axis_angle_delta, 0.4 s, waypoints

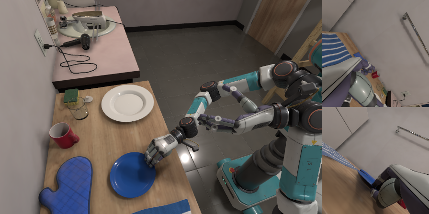R 716 -63 14, 68 27 -68, 63 25 73, 0, tips 17 45 118, 20 58 122, 4 58 121, -12 58 120, -28 58 108. L 556 -38 355, 49 -87 -3, -82 -48 31, 93, tips 15 10 122, 21 -103 119, 4 -105 123, -13 -106 119, -28 -101 98. Camera 808 208 672, -25 -62 -74, -95 31 6

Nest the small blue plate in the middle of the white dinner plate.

right position: 0.0 -0.1 1.5; rotation: 0.34 -0.92 -0.19 2.3; thumb: 0.3 2.8 -1.8; index: -0.1 -2.2 -0.9; middle: 0.0 -0.8 -0.4; ring: 0.0 -0.4 -0.2; little: 0.0 0.0 0.0
left position: 0.0 0.0 0.0
